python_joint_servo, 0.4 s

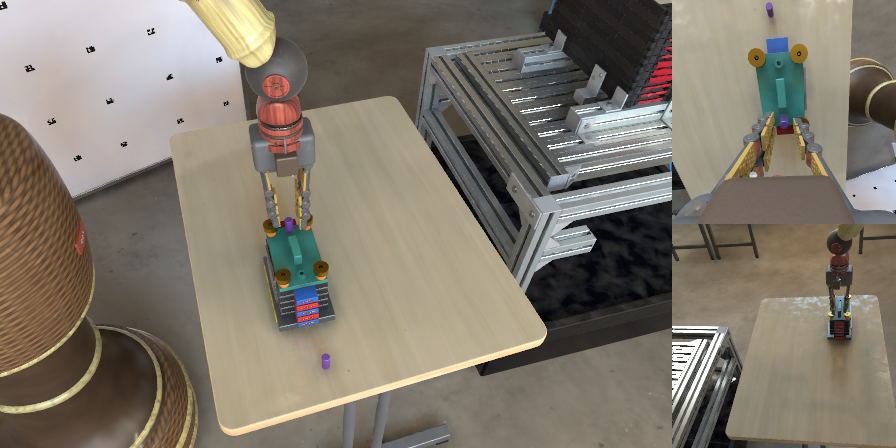R joints 8 20 36 93 0 31 81, 565 -72 856, 0 0 -100, -100 -2 0, 30. Torso joints 238. Camera 512 -713 1538, 14 66 -74, 98 -20 1
arm.servo_j([0.135, 0.346, 0.636, 1.616, 0.002, 0.538, 1.416])
arm.gripper.move(0.030)
torso.move(0.238)

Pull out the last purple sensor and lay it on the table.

arm.servo_j([0.136, 0.350, 0.640, 1.615, 0.002, 0.527, 1.415])
